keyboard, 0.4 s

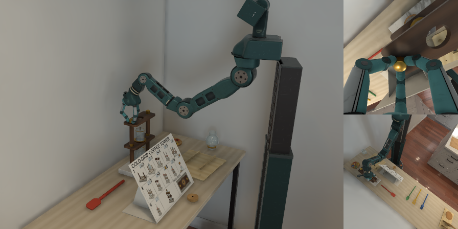R -191 764 1932, 0 100 0, 100 0 -6, 18, tips 0 -18 150, 14 8 150, -15 9 150. Base. Camera 1094, 1 35 94, 100 -3 0

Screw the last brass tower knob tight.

> f1 w1 q11 x12 thumb 0 -25 14 index 30 17 24 middle -31 18 23
